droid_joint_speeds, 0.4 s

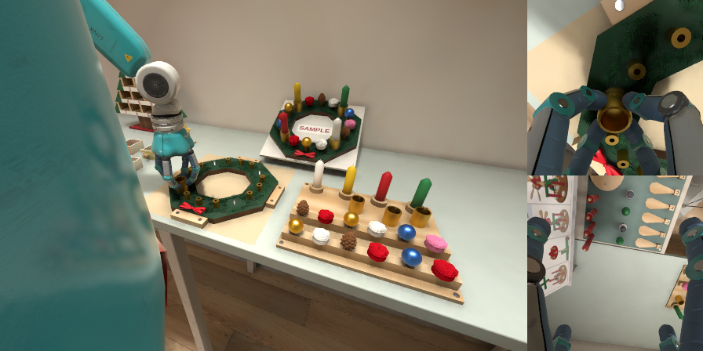R joints 101 56 -73 74 -74 104 133, 520 -255 407, 0 0 -100, 0 100 0, 126, tips 0 -73 123, 72 0 123, 0 72 123, -72 0 123. L joints -8 106 -43 116 -97 38 72, 207 552 35, -1 0 -100, 64 77 0, 22, tips 0 18 123, 18 0 123, 0 -18 123, -17 0 123. Torso joints 554. Base. Head 57 31. Camera 125 75 314, 47 72 -51, 83 -55 0

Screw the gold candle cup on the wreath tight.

[0.00, 0.00, 0.00, 0.00, 0.00, 0.00, 0.00, 0.00, 0.000, 0.000, 0.000, 0.000, 0.000, 0.000, 0.000, 0.000, 0.000, 0.000, 0.000, 0.000, 0.02, 0.01, -0.02, 0.02, -0.05, -0.01, -1.81, 0.94, 0.000, 0.000, 0.000, 0.000, 0.000, 0.000, 0.000, 0.000, 0.000, 0.000, 0.000, 0.000, 0.000, 0.000, 0.000, 0.000, 0.00, 0.00]
